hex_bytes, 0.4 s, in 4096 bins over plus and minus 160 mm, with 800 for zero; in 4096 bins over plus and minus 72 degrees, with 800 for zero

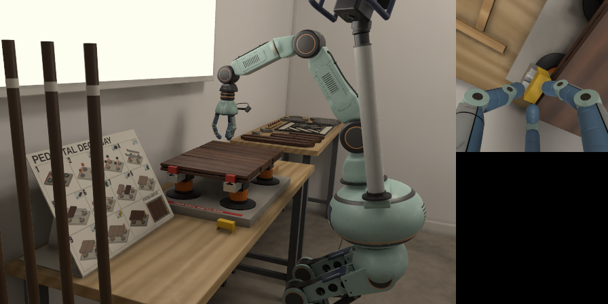R 5 320 1737, -1 100 0, -36 -1 -93, 28, tips 0 -19 146, 19 12 147, -20 12 148. Base. Camera 499, 1 22 98, 100 -5 0

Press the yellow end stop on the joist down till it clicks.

7F87E58107CC7FF8008D88006F98028D88747FB71E879802800800800
